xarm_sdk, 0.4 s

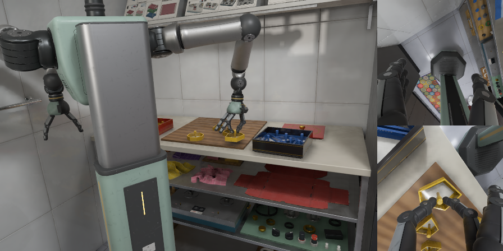R 55 -607 81, 1 12 -99, 15 98 12, 10, tips 0 -16 145, 23 95 135, 0 12 147, -23 94 136. L 371 135 166, 0 0 -100, -4 -100 0, 126, tips 0 76 145, 23 -74 147, 0 -74 147, -23 -74 147. Base. Camera -961 277 495, 82 -50 -27, -53 -84 -7
right.set_servo_cartesian([54.6, -607.4, 81.3, 173.1, -0.3, 171.3])
right.set_gripper_position(66)
right.move_thumb(0.0, -15.6, 144.9)
right.move_index(23.0, 95.0, 135.5)
right.move_middle(0.0, 11.9, 146.7)
right.move_ring(-23.0, 94.3, 136.1)
left.set_servo_cartesian([371.4, 134.5, 165.7, -180.0, -0.2, -2.4])
left.set_gripper_position(850)
left.move_thumb(0.0, 75.7, 144.9)
left.move_index(23.0, -74.0, 146.6)
left.move_middle(0.0, -74.0, 146.6)
left.move_ring(-23.0, -74.0, 146.6)
base.move(0.0, 0.0, 0.0)

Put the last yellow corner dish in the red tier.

right.set_servo_cartesian([103.9, -592.2, 135.3, 173.2, -0.3, 170.7])
right.set_gripper_position(0)
right.move_thumb(0.0, -11.1, 143.2)
right.move_index(23.0, 88.6, 139.3)
right.move_middle(0.0, 5.5, 144.1)
right.move_ring(-23.0, 92.5, 137.1)
left.set_servo_cartesian([371.1, 135.4, 165.7, -180.0, -0.2, -2.4])
